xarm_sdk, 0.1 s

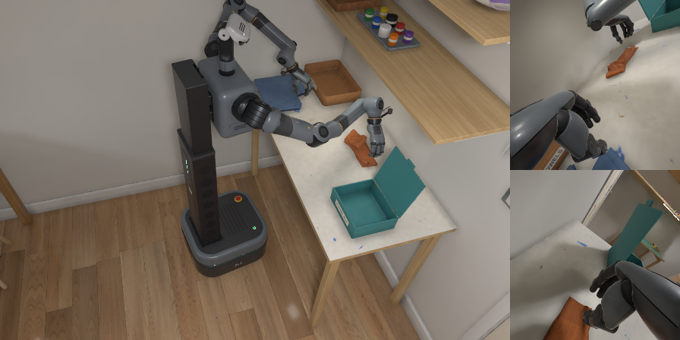R 660 -341 91, -1 2 -100, -30 -96 -2, 33, tips 17 22 124, 26 71 124, 6 71 124, -15 71 121. L 523 135 142, -1 0 -100, -82 57 0, 32, tips 17 -22 124, 26 -71 125, 6 -71 124, -15 -71 121. Base. Camera -484 -1340 1482, 30 60 -74, 90 -43 2
right.set_servo_cartesian([659.8, -341.4, 91.3, -179.1, 0.6, -17.2])
right.set_gripper_position(289)
right.move_thumb(16.9, 22.1, 123.6)
right.move_index(25.7, 71.3, 124.5)
right.move_middle(5.6, 71.3, 124.4)
right.move_ring(-14.8, 71.3, 120.9)
left.set_servo_cartesian([523.0, 135.2, 141.6, 179.8, -0.3, -124.5])
left.set_gripper_position(283)
left.move_thumb(16.9, -22.5, 123.8)
left.move_index(25.7, -70.9, 124.6)
left.move_middle(5.6, -71.0, 124.2)
left.move_ring(-14.8, -71.3, 121.0)
base.move(0.0, 0.0, 0.0)

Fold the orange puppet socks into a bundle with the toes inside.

right.set_servo_cartesian([657.6, -347.9, 89.6, -179.3, 0.6, -19.0])
right.set_gripper_position(288)
right.move_thumb(16.8, 22.3, 123.6)
right.move_index(25.6, 71.3, 124.5)
right.move_middle(5.6, 71.2, 124.4)
right.move_ring(-14.5, 70.8, 120.6)
left.set_servo_cartesian([522.5, 135.7, 141.7, 179.8, -0.3, -124.5])
left.set_gripper_position(287)
left.move_thumb(17.0, -22.5, 123.8)
left.move_index(25.8, -70.8, 124.6)
left.move_ring(-15.2, -71.3, 120.9)
